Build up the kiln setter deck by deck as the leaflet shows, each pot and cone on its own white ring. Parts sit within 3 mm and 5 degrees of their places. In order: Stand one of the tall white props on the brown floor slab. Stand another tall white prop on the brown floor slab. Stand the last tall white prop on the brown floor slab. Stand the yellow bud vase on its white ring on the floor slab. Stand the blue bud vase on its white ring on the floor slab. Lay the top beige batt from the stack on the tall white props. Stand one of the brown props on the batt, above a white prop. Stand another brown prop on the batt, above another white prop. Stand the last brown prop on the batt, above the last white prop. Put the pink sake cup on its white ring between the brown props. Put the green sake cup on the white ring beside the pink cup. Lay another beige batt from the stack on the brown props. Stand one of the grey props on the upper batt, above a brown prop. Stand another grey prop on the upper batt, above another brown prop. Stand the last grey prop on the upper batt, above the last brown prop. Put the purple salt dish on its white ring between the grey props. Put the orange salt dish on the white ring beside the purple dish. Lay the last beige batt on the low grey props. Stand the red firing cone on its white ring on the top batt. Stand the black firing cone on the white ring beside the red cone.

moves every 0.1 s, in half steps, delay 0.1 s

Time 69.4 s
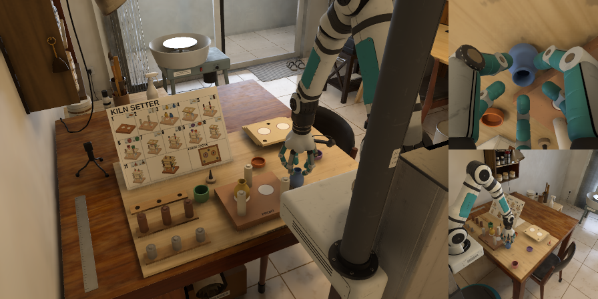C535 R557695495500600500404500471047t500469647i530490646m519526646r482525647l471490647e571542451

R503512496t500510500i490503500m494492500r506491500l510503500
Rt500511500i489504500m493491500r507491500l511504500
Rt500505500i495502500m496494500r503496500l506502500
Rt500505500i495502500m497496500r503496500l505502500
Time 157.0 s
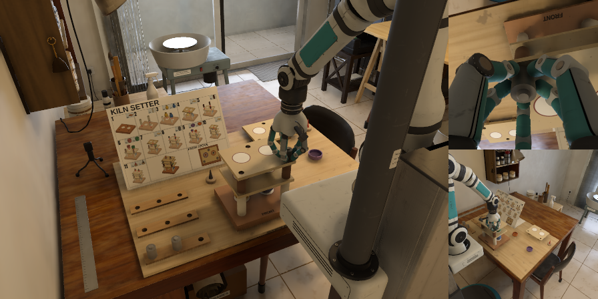C535 R542660470500600499427500568029t500477646i521493646m513518646r487518646l479493646e582526409

R502498500i505498501m503503501
Ri502499501r499502501l498500501
Rm500500501
R502494500t500497500i502499500m501502500r498502500l498500500
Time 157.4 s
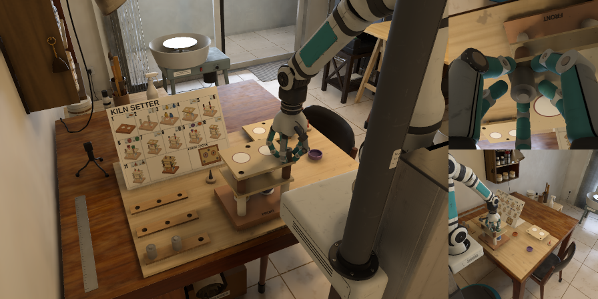C535 R542660470500600499427500568040t500472646i527491647m517522647r484523647l473491647e582526409

R500468498m502503500r498502500l498499500
R493438495
R472422485
R450424473i501500500
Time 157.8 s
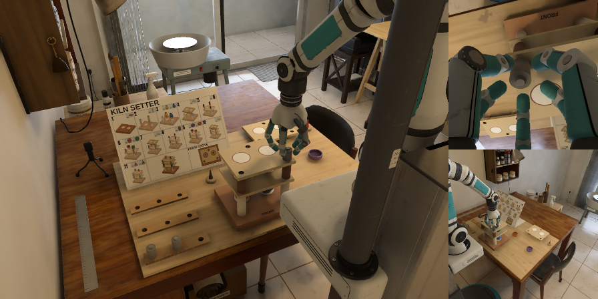C535 R539649469500600500427500568045t500470646i529490647m518525647r482525647l471491647e587525402

R428450461l499500500
R412480455
R405508451
R405526451
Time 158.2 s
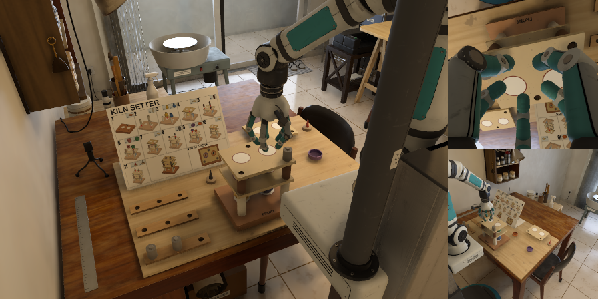C535 R522643460500600500427500568046t500470646i529490647m519525647r482525647l471491647e586525403

R409538452
R411546452
R415550453500500502500
R414554455
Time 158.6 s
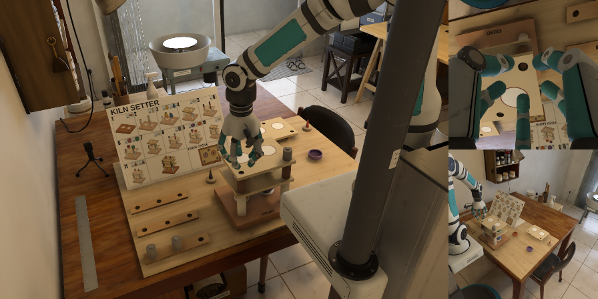C535 R502652450501600500427501568046t500470646i529490647m519525647r482525647l470491647e572527410

R416558455
R418560456
R420560458
R420562458
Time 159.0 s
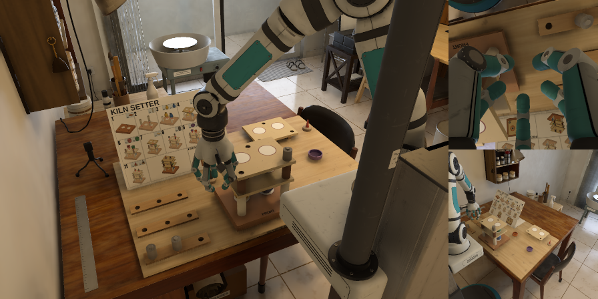C535 R484664440501600500427500568046t500470646i529490647m519525647r482525647l470491647e554533414

R420566458
R422568458
R424568459
R428564459
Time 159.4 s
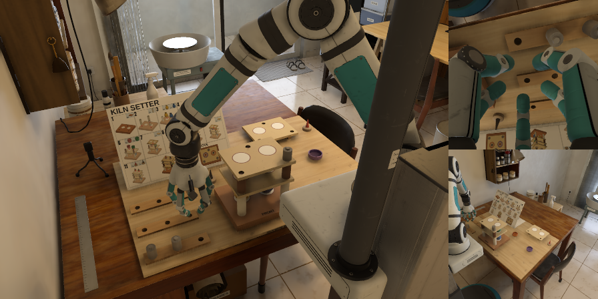C535 R467678432501600500427500568046t500470646i529490647m519525647r482525647l470491647e536542415

R441554467
R457542476
R480522488
hold
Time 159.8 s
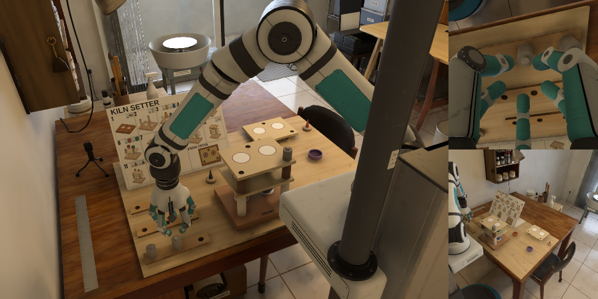C535 R457687426500600500427500568046t500470646i529490647m519525647r482525647l470491647e526550414

R502498498
R502500498500500500500
hold
R502504500
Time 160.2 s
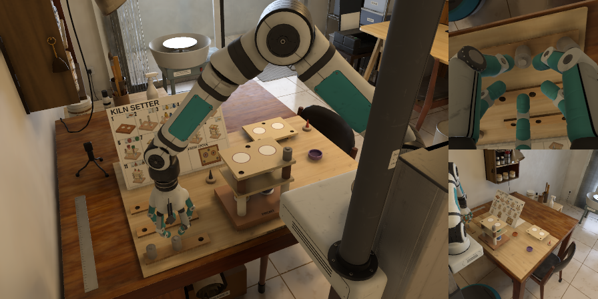C535 R457688426500600500427500568046t500470646i529490647m519525647r482525647l470491647e526551414

R502526500
R504554499
R502570498
R502568500502500500500t500501501i498501500m499498500r501499500l502500500
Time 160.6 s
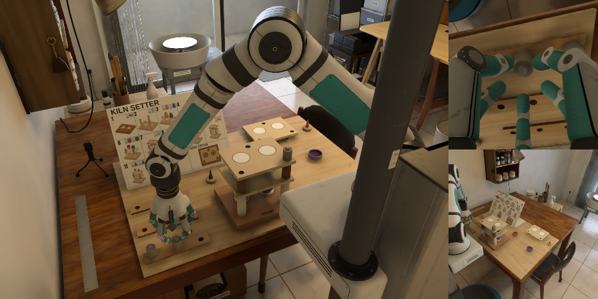C535 R457698426501600500427501568046t500470646i529490647m519525647r482525647l470491647e521556415

R502550500t500504501i495502500m497496500r503496500l505501500
R504530499t500507500i492503500m495493500r505493500l508503500
R502512498t500507500i490503500m493491500r506491500l510503500
Rt500506500i495502500m496496500r503496500l505502500
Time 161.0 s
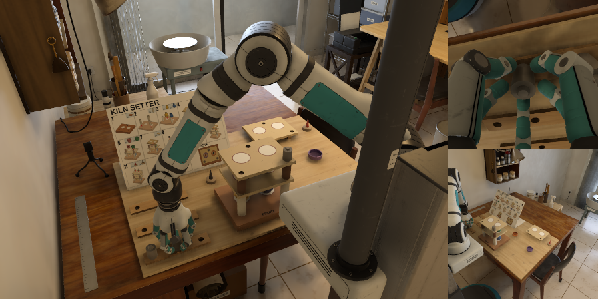C535 R457706426501600500427500568032t500476647i522493647m514519647r486519647l477493647e517561415

Rt500505500i495501500m497496500r503496500l505502500
Rt500503499i495501498m497496498r503496498l505502498
Rt500509495i486504492m491488492r509488492l514504492
Rt500514492i479507487m487482487r513482487l521506487
Ri481506489m488484489r512484489l519506489
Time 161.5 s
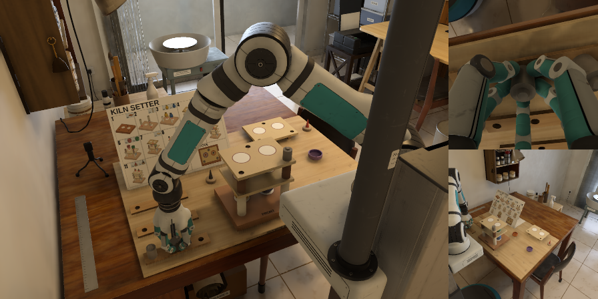C535 R457706426500600501427500568023t500480646i519494646m511515646r489515646l482494646e517561415

Ri480506488m488484489r512484489l519506489
Rt500514492i479507487m488483488r512484488l520506488
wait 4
R502496498
hold
hold
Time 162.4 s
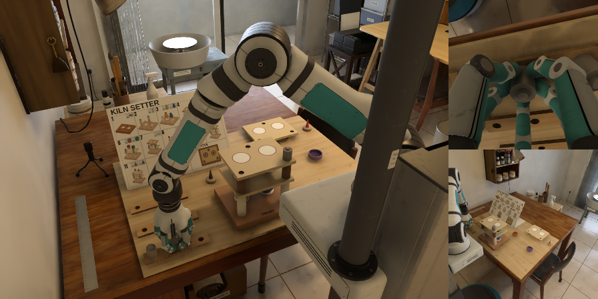C535 R457705426500600501427500568022t500480646i518494646m511515646r489515646l482494646e517561415

hold
R504472501
R506442503
R516416513
R528404527
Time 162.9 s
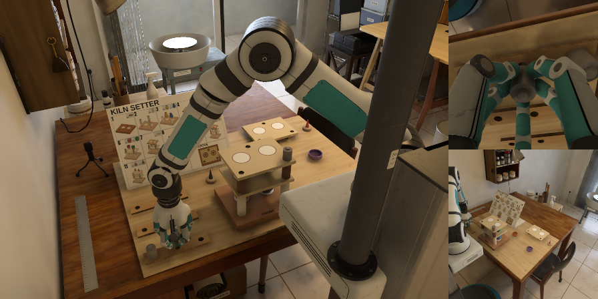C535 R457698427500600501427500568022t500480646i518494646m511515646r489515646l482494646e523554415

R540402541
R550410551
R557420558
R560426565
